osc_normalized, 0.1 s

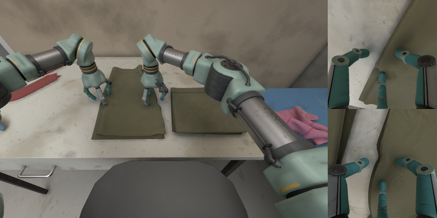R 589 53 801, 0 0 -100, 1 100 0, 64, tips 0 -40 146, 35 20 147, -34 20 147. L 591 296 802, 1 0 -100, 86 -51 0, 63, tips 0 40 147, 34 -20 147, -34 -20 147. Base. Head 0 48. Camera 106 2 1262, 67 0 -75, 0 -100 0

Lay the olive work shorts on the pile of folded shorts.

[0.000, 0.000, 0.000, 0.000, 0.000, 0.000, 0.11, 0.000, 0.000, 0.000, 0.000, 0.000, 0.000, 0.000, 0.000, 0.000, 0.000, 0.000, 0.000, 0.000, 0.000, 0.000, 0.11, 0.000, 0.000, 0.000, 0.000, 0.000, 0.000, 0.000, 0.000, 0.000, 0.000, 0.000, 0.000, 0.000, 0.000]
